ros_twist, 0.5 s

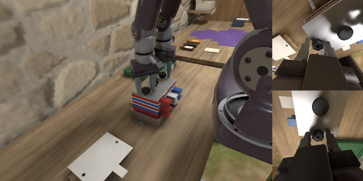R 393 -122 967, 0 0 -100, 97 24 0, 44. L 392 23 967, 0 0 -100, -65 -76 0, 44. Base. Camera 109 478 1324, 49 -67 -56, -83 -55 -6

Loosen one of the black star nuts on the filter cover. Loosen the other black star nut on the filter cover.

right_twist: {linear: {x: 0.000, y: 0.000, z: -0.001}, angular: {x: -0.01, y: 0.00, z: -2.09}}
right_gripper: {position: 0.044}
left_twist: {linear: {x: -0.002, y: 0.000, z: 0.000}, angular: {x: 0.00, y: 0.01, z: -2.09}}
left_gripper: {position: 0.044}
cmd_vel: {linear: {x: 0.000, y: 0.000}, angular: {z: 0.000}}
